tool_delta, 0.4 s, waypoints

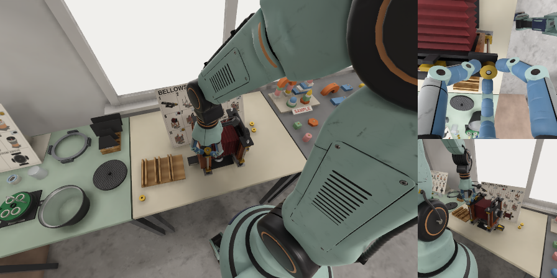R -5 514 308, -1 100 0, -19 0 -98, 25, tips 0 -19 147, 19 11 146, -18 10 147. Base. Camera 771, 0 83 56, 100 0 0

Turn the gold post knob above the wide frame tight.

R500500500500500534481t500507498i495497499m507495497 B500500500
